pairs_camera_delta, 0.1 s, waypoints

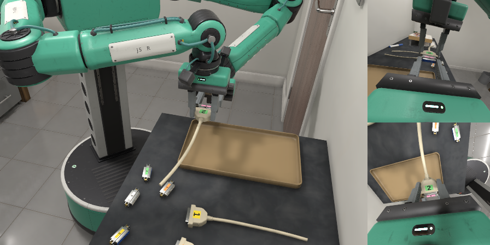R 47 -23 809, 1 80 59, -96 -16 23, 41. L 60 -43 853, -26 57 -78, -97 -17 20, 37. Camera 609, 2 -80 -60

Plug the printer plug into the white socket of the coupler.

R: position x=+4 y=-9 z=+12 rotation rx=+2.1 ry=-0.2 rz=-0.7 grip=-10 | L: position x=-1 y=+4 z=-7 rotation rx=+0.7 ry=+0.0 rz=+0.4 grip=-37
